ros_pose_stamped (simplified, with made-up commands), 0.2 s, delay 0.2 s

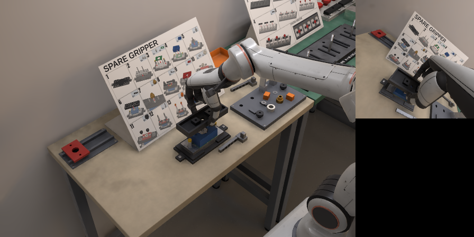R 504 62 125, 0 1 -100, 100 3 0, 33, tips 22 29 177, 22 102 178, 9 64 89, -14 61 79, -31 60 72. Base. Camera -169 690 942, 58 -46 -67, -65 -76 -4
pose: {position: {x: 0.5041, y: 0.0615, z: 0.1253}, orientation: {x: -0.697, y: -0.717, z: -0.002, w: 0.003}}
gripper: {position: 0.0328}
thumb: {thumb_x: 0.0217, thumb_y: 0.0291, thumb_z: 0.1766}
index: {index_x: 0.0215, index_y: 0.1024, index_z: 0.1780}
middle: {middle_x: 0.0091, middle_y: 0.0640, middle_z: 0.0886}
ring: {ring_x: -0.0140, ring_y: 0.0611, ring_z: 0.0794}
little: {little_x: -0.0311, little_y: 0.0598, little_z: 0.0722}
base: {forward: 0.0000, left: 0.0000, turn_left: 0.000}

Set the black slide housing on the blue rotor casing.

pose: {position: {x: 0.5041, y: 0.0610, z: 0.1208}, orientation: {x: -0.697, y: -0.717, z: -0.002, w: 0.002}}
gripper: {position: 0.0178}
thumb: {thumb_x: 0.0224, thumb_y: 0.0488, thumb_z: 0.1731}
index: {index_x: 0.0238, index_y: 0.0826, index_z: 0.1739}
middle: {middle_x: 0.0091, middle_y: 0.0640, middle_z: 0.0885}
ring: {ring_x: -0.0142, ring_y: 0.0615, ring_z: 0.0791}
little: {little_x: -0.0306, little_y: 0.0598, little_z: 0.0723}
base: {forward: 0.0003, left: -0.0001, turn_left: 0.000}
